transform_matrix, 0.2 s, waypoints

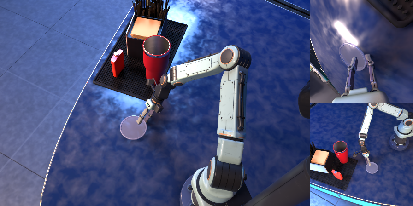R 116 -340 1074, 48 12 -87, -84 -22 -50, 22. Camera 245 156 2028, -17 -50 -85, -96 29 2
matrix: 0.253 -0.840 0.480 0.116 -0.967 -0.222 0.122 -0.340 0.004 -0.496 -0.869 1.074; gripper: 0.022

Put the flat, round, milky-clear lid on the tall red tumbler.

matrix: 0.261 -0.831 0.490 0.120 -0.965 -0.229 0.126 -0.338 0.007 -0.506 -0.862 1.071; gripper: 0.000
